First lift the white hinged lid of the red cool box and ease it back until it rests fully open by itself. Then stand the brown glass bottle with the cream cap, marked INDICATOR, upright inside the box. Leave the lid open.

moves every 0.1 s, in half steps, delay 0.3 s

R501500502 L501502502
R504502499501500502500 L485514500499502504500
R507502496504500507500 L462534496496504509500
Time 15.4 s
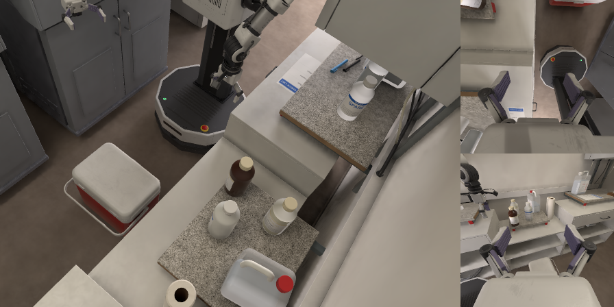C556 R419712494561507421421498439096e417650580 L541751474500600500418500558096e579633499

R510504492506500510500 L438554494493504513500
R510504492505502512500 L423568492489504518496
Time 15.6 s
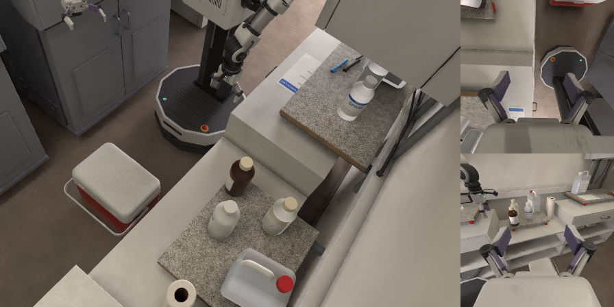C556 R420712494561507421421498439096e417650580 L541751474500600500418500558096e579633499

R510504492507502514500 L419574493486504521500
R512502493507502514500 L420578497486504523500
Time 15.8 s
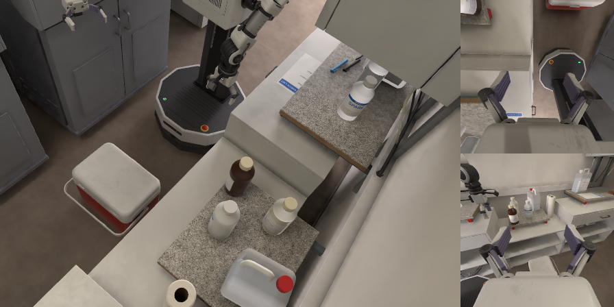C556 R420712493561509421421497439096e418650579 L537754473498600499419499559096e573634498

R512502493507502514500 L420582497484504523500
R510502494507502514500 L421584495481504524497
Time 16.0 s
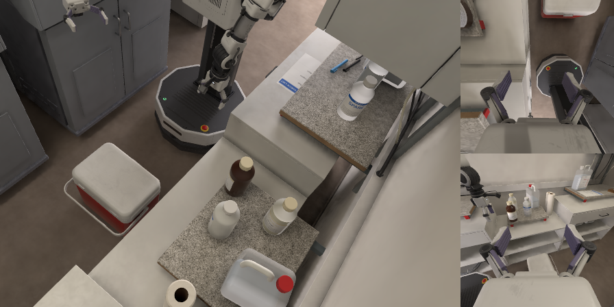C556 R421713492560515421421494439096e420648579 L527763472491599494420496560092e561637496

R510504494507502512500 L423586492477502525500
R510502494507502512500 L427586495475502524500
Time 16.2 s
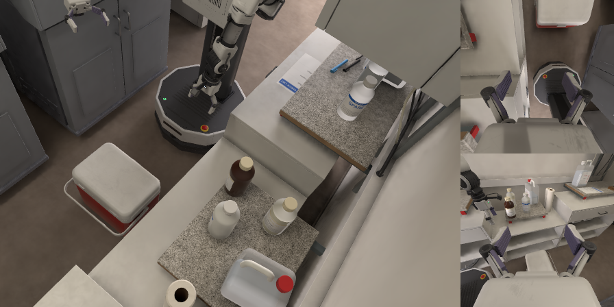C556 R423713491558520421421492439096e422647578 L519771472484598489422494562092e549642494

R510502494507502514500 L427586495472502526500
R507502496507502514500 L428586498470504527500
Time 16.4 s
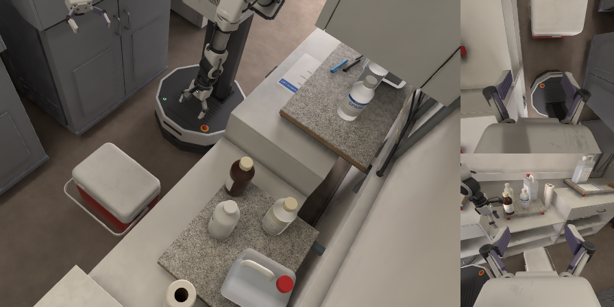C556 R423713490557524421421489440096e424645578 L510780471476596483423492563089e537649493

R507502496505502514500 L430582498468504527500
R507502496505502514500 L434576501467504524500
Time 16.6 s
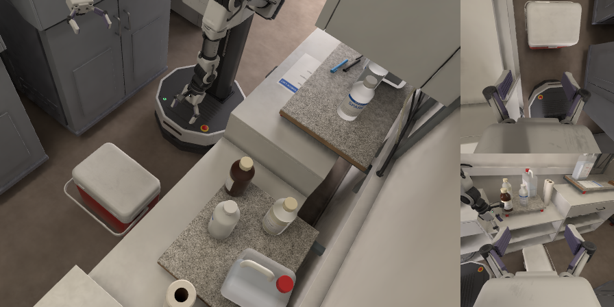C556 R424713489555529422421487440096e427643578 L503789470469592475424492564089e526659492

R507502498505502514500 L434570505467502524500
R505502497507502514500 L437566510466502526500
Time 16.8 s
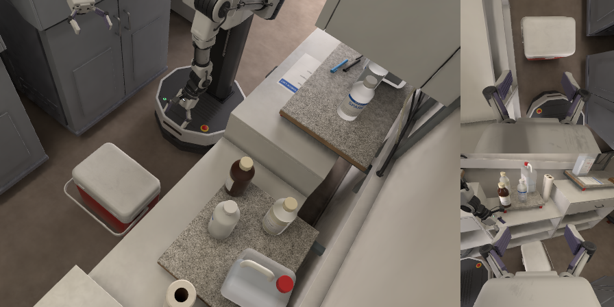C556 R425714488553533422421485440096e429642578 L495798470460585466425492566089e517671493

R505500497505502514500 L438564515466502526500
R505500497503502511500 L442560518467502524500
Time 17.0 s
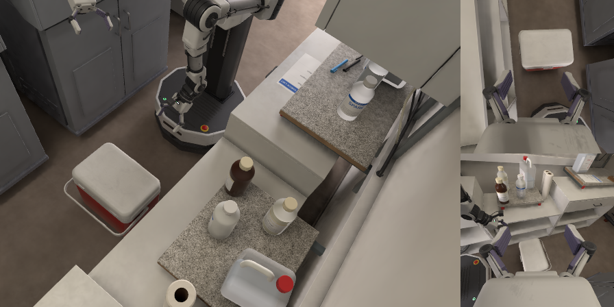C556 R426714488550537422422482441096e431641577 L488806470453577457427494568089e510683494

R502502499502502507500 L444554522467500524500
L447550527469498525500
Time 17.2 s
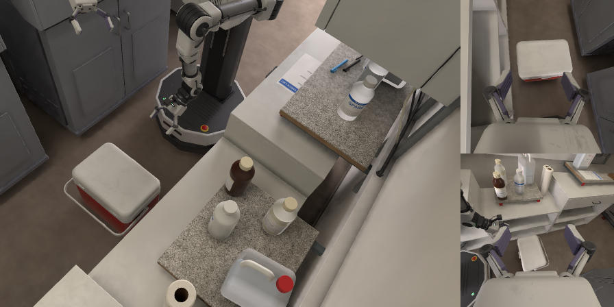C556 R426714487548541423422479441096e433639577 L481813471447567449428495569089e505695496

L451548530469496525500
L455542529469494525500
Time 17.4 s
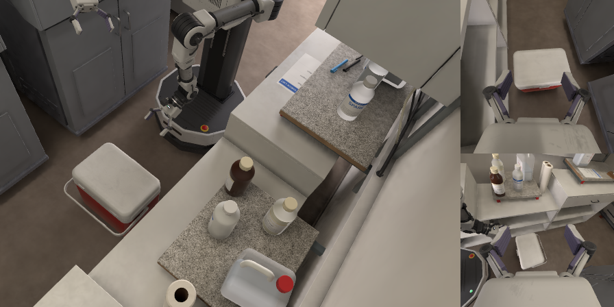C556 R426714487546544423422477441096e435638577 L475819472441557442428497570089e501707499

L464534528472492521500
L475528524476492519500
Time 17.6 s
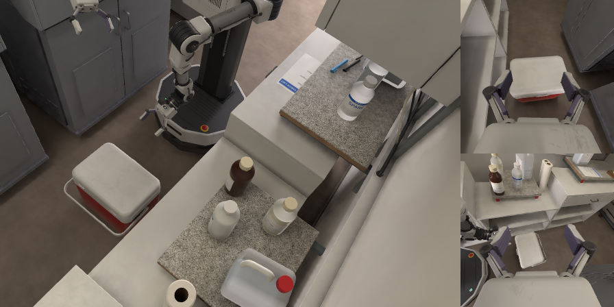C556 R426714487545544423422477441096e436638577 L469824475437544436428498569089e499719503

L485518517484494512500
L496508509494498507500
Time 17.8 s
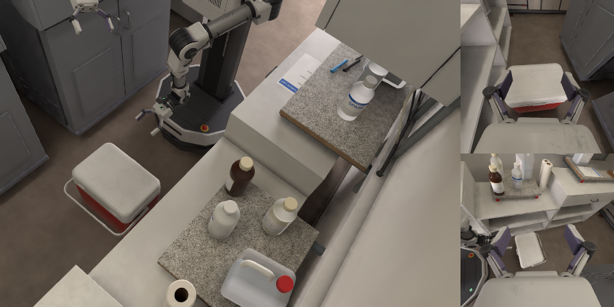C556 R426714487545544423422477441096e436638577 L465828478436532430426500568089e499730507

hold
hold
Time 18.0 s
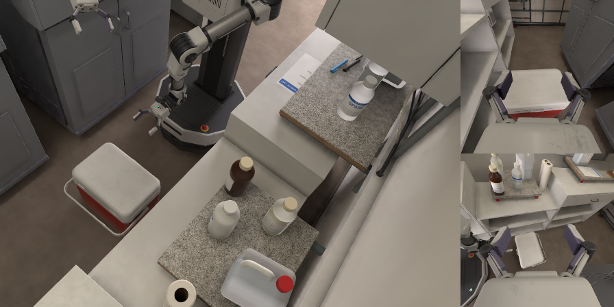C556 R426714487545544423422477441096e436638577 L462830480436523426424500565089e500739511

hold
hold
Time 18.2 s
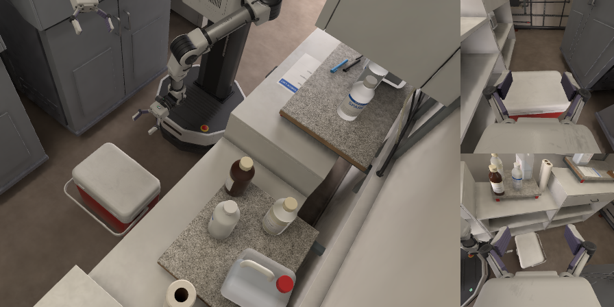C556 R426714487545544423422477441096e436638577 L462831481437521426424500565089e501742512

hold
R503502503
R505502503
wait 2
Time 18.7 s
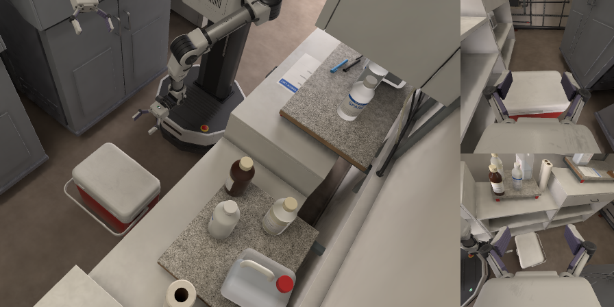C556 R426714487545544423422477441096e436638577 L462831481436521426424500565089e501742512

hold
R501502502 L500504500
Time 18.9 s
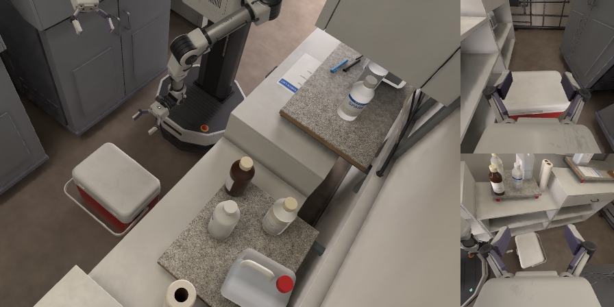C556 R426714487545544423422477441096e436638577 L462831481436521426424500565089e501742512

R501510502e498510499 L500510500e500510500
R502520501e499522498 L501520502e500520500
R502530501e501532498 L501528502e500530500
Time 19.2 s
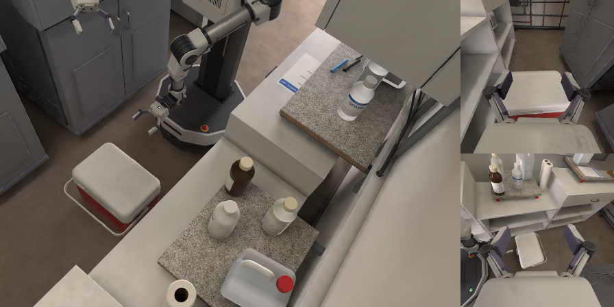C556 R426714487545544423422477441096e436638577 L462831481436521426424500565089e501742512

R502536501e500538500 L500536500e500538500
R501544502e499544498 L500546500e502546501
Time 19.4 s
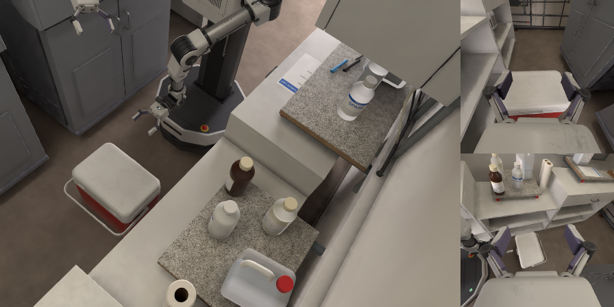C556 R426716487545544423422477441096e436639577 L462832481436521426424500565089e501743512

R502552501e497548495 L502554501e506554500
R502552501e497548495 L502552501e504552499
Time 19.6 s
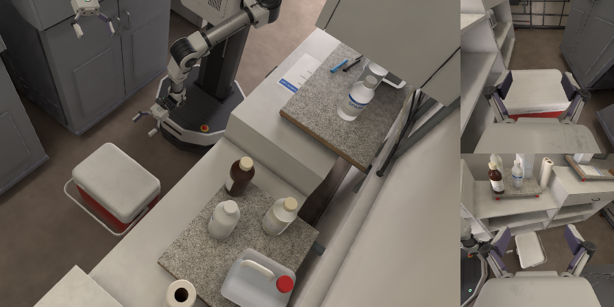C556 R426719487545544423422477441096e436642577 L462836481436521426424500565089e501746512

R502548501e497548497 L501548502e502548501
R501544502e498546499 L499544502e500544500
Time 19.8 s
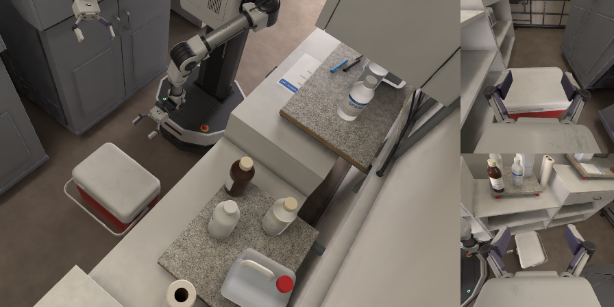C556 R426724487545544423422477441096e436646577 L462841481436521426424500565089e501750512

R501544502e498544499 L500542500e500542500
R501542502e500544500 L502540501e500540500
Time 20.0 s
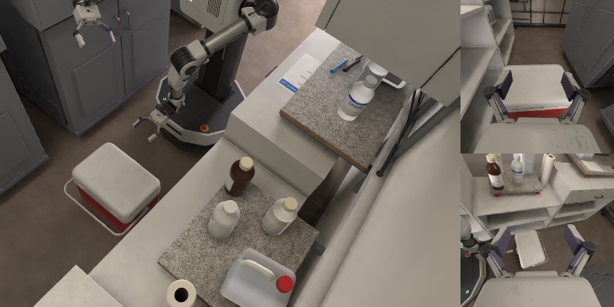C556 R426728487545544423422477441096e436651576 L462845481436521426424500565089e502756512

R502542501e500544500 L502542501e500542500
R502544501e501546498 L500544500e500546500
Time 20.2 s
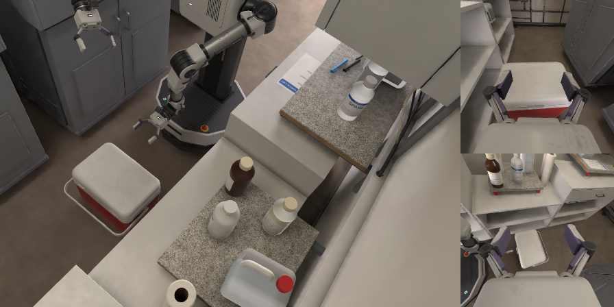C556 R426734487545544423422477441096e435656576 L462851481436521426424500565089e502761513

R502548501e499548498 L500548500e502548501
R502544501e498546499 L502544501e500546500
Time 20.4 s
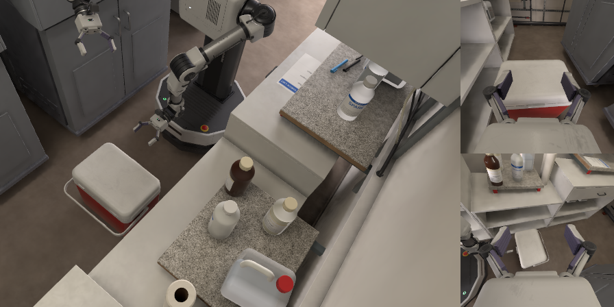C556 R426738487545544423422477441096e435660576 L462855481436521426424500565089e501765512

R501544502e498544499 L502544501e500544500
R501542502e500544500 L500542500e500544500
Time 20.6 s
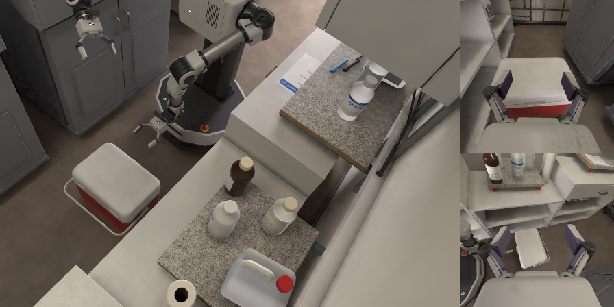C556 R426743487545544423422477441096e436665576 L462860481436521426424500565089e501770512

R502544501e499546498 L499544502e500546500
R502542501e500544500 L501542502e500542500
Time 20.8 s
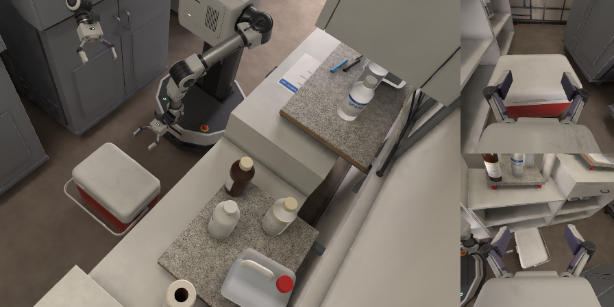C556 R426748487545544423422477441096e435669576 L462864481436521426424500565089e502774512

R501542502e500544500 L502542501e500542500
R501542502e500544500 L500542500e500544500
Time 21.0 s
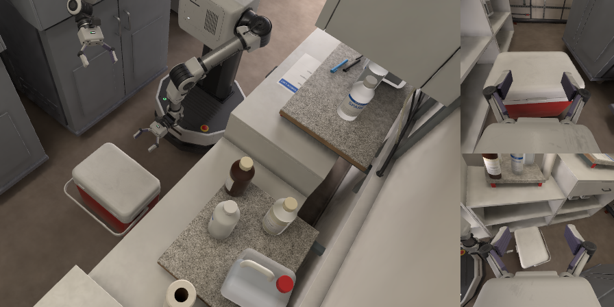C556 R426752487545544423422477441096e435674576 L462869481436521426424500565089e502779512

R502542501e501544498 L500544500e500544500
R502544501e499546498 L502546501e502546501
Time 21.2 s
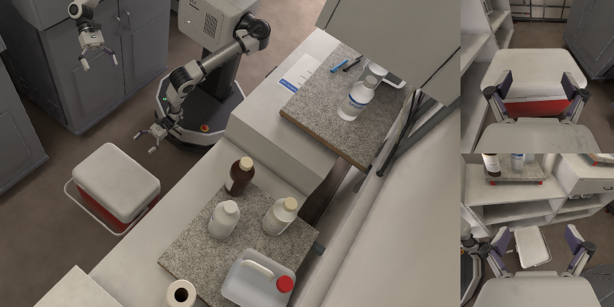C556 R426757487545544423422477441096e436678576 L462873481436521426424500565089e501783513

R502546501e499546498 L502544501e502546501
R501544502e499544498 L500542500e500544500
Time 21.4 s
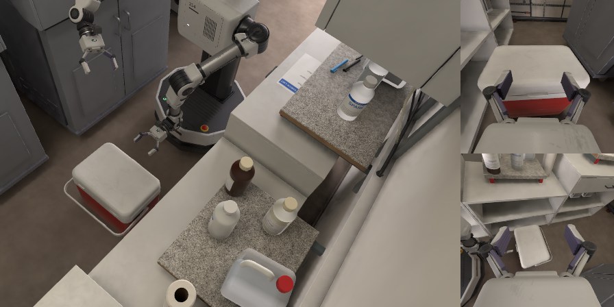C556 R426761487545544423422477441096e436683576 L462878481436521426424500565089e501788512

R501542502e498542499 L500542500e500542500
R502540501e500542500 L502542501e500542500
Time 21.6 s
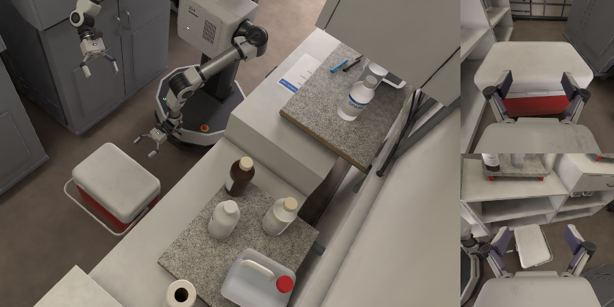C556 R427766487545544423422477441096e436687576 L462883481436521426424500565089e501792512

R502540501e500544500 L501540502e498540499
R500534500e501542502 L500534500e496534499
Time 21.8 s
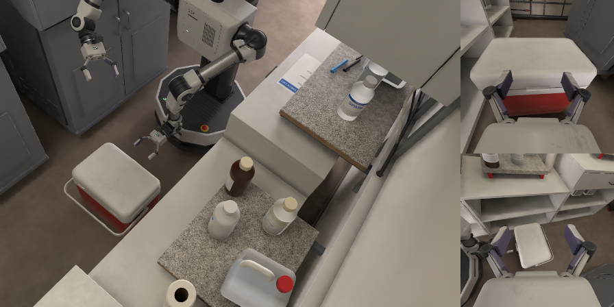C556 R426770487545544423422477441096e436692576 L462887481436521426424500565089e501797512

R499526502e501532502 L500526500e496526499
R501516502e502520501 L500518500e498518499
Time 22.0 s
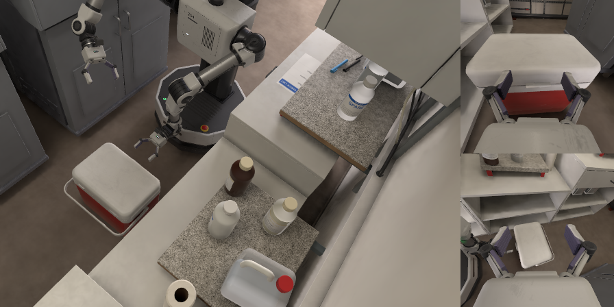C556 R427775487545544423422477441096e436696576 L462891481436521426424500565089e502801512

R502508501
hold
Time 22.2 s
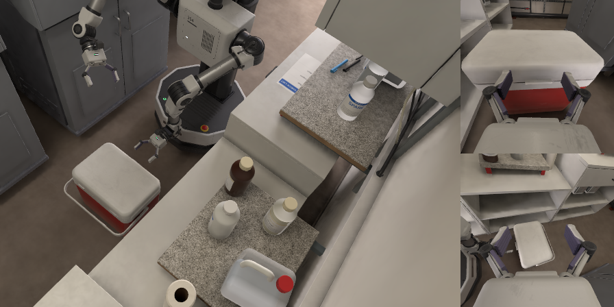C556 R426778487545544423422477441096e436700577 L462894481436521426424500565089e501805512

R502502501
hold
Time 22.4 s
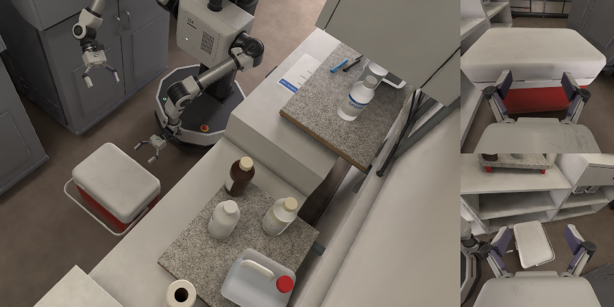C556 R426779487545544423422477441096e436703577 L462896481436521426424500565089e501807512

hold
L500504500498500501500
L493516494495498505500
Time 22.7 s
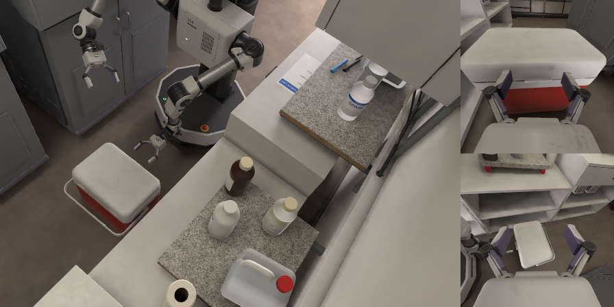C556 R426779487545544423422477441096e436703577 L462896481436521426424500565089e501807512

L487532488492496508497
L483540485489494510500
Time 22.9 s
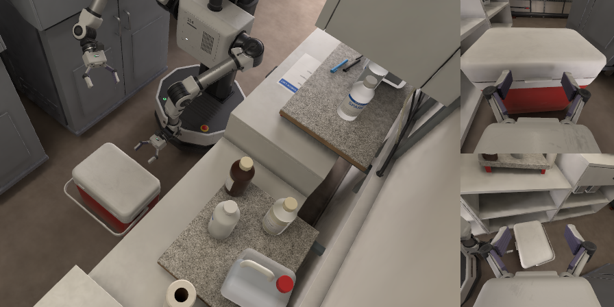C556 R426779487545544423422477441096e436703577 L462896481436521426424500565089e501807512

L483538485487494509500
L486532490490496508500
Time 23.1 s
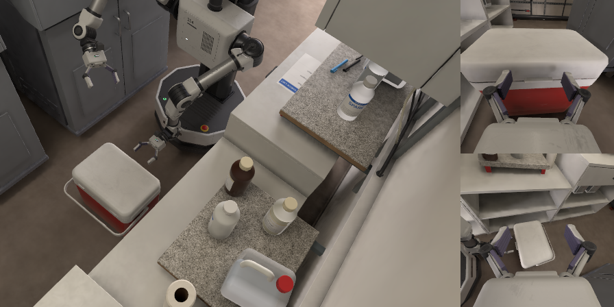C556 R426779487545544423422477441096e436703577 L461898480437518425423500564089e502809513

L491524494495498505500
L497514497498500501500
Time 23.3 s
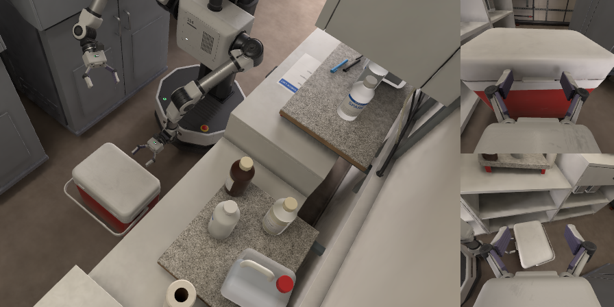C556 R426779487545544423422477441096e436703577 L459902478438512422422500562086e505817514

hold
hold
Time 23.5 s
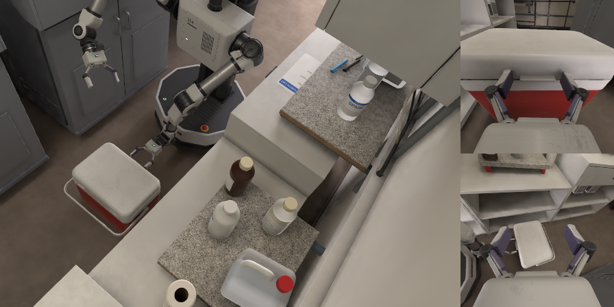C556 R426779487545544423422477441096e436703577 L457905477439508421421500561086e509824517

L500502500500500500477
hold
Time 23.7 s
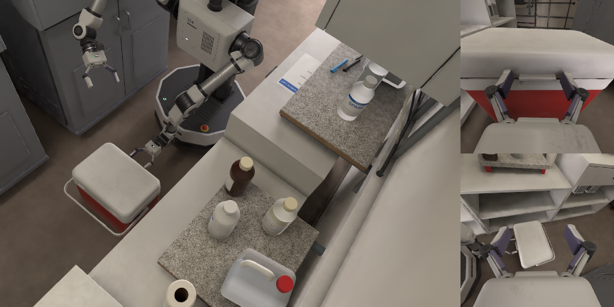C556 R426779487545544423422477441096e436703577 L457906476439507421421500561086e510827518

hold
hold
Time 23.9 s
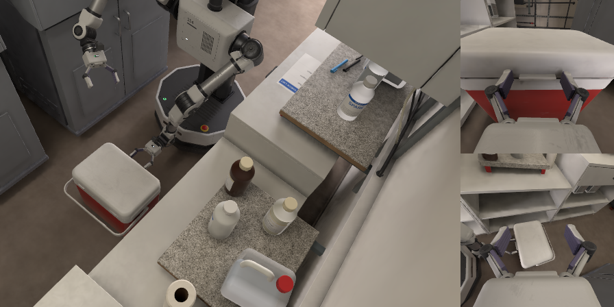C556 R426779487545544423422477441096e436703577 L457906477439507421421500561085e510827518

hold
hold
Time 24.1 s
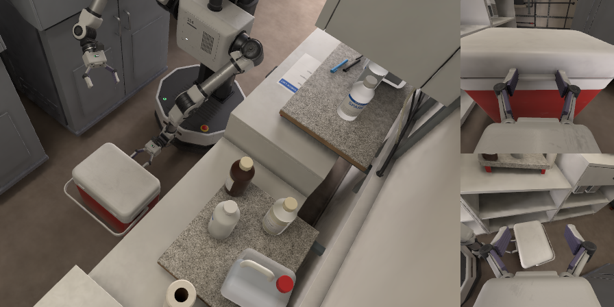C556 R426779487545544423422477441096e436703577 L457906477439507421421500561070e510827518

L502502499500500500490
L502498499
L503480497497500503500
L502456494495500505500
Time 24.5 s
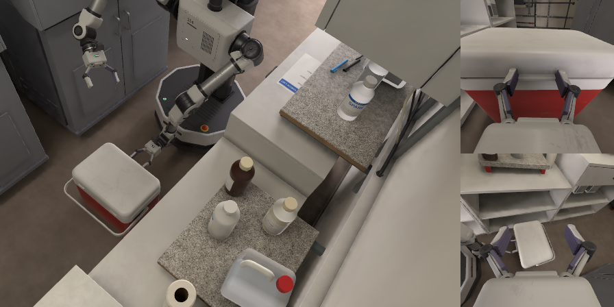C556 R426779487545544423422477441096e436703577 L457906477439507421421500561070e510827518

R501500502 L498430491490500508500
L493416486485500510500
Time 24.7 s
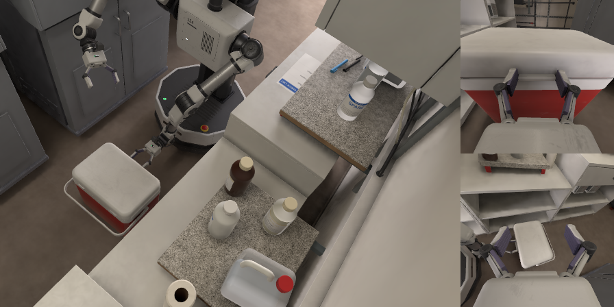C556 R426779487545544423422477441096e436703577 L457906477439507421421500561070e510827518

L489412480482502512500
L484410475482502512500
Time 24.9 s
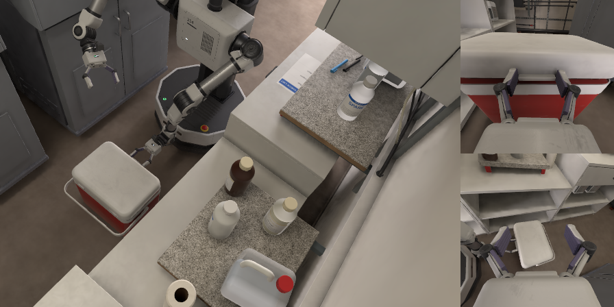C556 R426779487545544423422477441096e436703577 L457900476438505421421499562070e508823516

L480412468484502512500
L477414463485504510500
